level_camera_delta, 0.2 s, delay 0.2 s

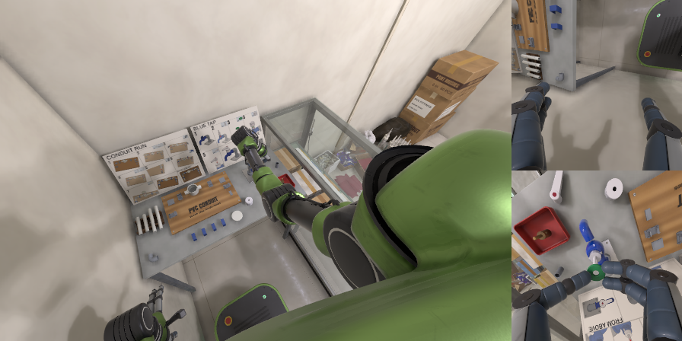R 7 799 630, -3 100 9, -99 -2 -12, 13, tips 0 -16 129, 12 15 131, -12 14 130. L -295 789 3, -21 90 38, 43 43 -79, 126, tips 0 75 145, 12 -74 147, -12 -74 147. Camera 983, 0 80 60, 100 0 0

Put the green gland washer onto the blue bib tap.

R500508503490494497487t500502499i500497499m500498499
